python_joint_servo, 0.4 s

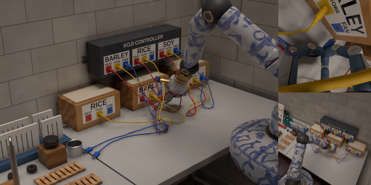R joints -20 49 -27 107 -12 -10 92, 664 -62 848, 61 -22 -76, 19 -89 41, 1, tips 0 -9 132, 5 3 130, -8 6 132. Torso joints 535. Base. Camera -500 1107 1548, 70 -60 -38, -65 -76 -1
arm.servo_j([-0.350, 0.855, -0.467, 1.859, -0.204, -0.170, 1.598])
arm.gripper.move(0.001)
arm.move_thumb(0.000, -0.009, 0.132)
arm.move_index(0.005, 0.003, 0.130)
arm.move_middle(-0.008, 0.006, 0.132)
torso.move(0.535)
base.move(0.000, 0.000, 0.000)

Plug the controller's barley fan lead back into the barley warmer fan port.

arm.servo_j([-0.211, 0.854, -0.369, 1.863, -0.454, -0.329, 1.557])
arm.gripper.move(0.000)
arm.move_thumb(0.000, 0.000, 0.126)
arm.move_index(-0.004, -0.002, 0.122)
arm.move_middle(0.004, -0.003, 0.122)
